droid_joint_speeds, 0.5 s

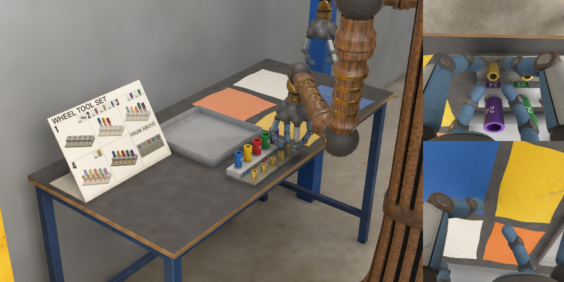R joints 81 62 -96 105 62 -92 -31, 572 -482 233, 0 0 -100, 56 83 0, 50, tips 0 -35 179, 146 0 158, 0 35 179, -146 0 158. L joints -72 4 31 98 -5 -99 -4, 453 -86 55, 6 1 -100, -72 69 -4, 51, tips 0 36 179, 34 0 178, 0 -35 178, -34 0 179. Torso joints 601. Base. Camera -614 1698 1166, 55 -69 -47, -78 -63 0

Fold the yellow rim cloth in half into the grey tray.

[0.00, 0.00, 0.00, 0.00, 0.00, 0.00, 0.00, 0.74, 0.000, 0.000, 0.000, 0.000, 0.000, 0.000, 0.000, 0.000, 0.000, 0.000, 0.000, 0.000, 0.07, 0.05, 0.00, 0.19, -0.03, -0.22, -0.09, 0.69, 0.000, 0.000, 0.000, 0.000, 0.000, 0.000, 0.000, 0.000, 0.000, 0.000, 0.000, 0.000, 0.000, 0.000, 0.000, 0.000]
